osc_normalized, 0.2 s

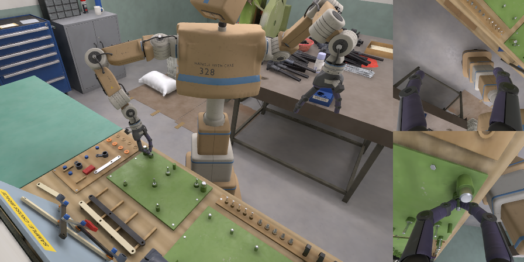R 238 -352 42, 13 32 -94, -91 41 1, 2, tips 0 -10 146, 0 9 146. L 445 308 434, 0 0 -100, 0 -100 0, 126, tips 0 75 146, 0 -74 147. Base. Camera 1176 -151 900, -79 3 -61, 2 100 3

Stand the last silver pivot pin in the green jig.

[0.007, 0.005, -0.009, -0.056, 0.020, 0.001, 1.00, 0.000, 0.000, 0.000, 0.000, 0.000, 0.000, 0.000, 0.000, 0.000, 0.000, 0.000, 0.000, -1.00, 0.000, 0.000, 0.000, 0.000, 0.000, 0.000, 0.000, 0.000, 0.000]
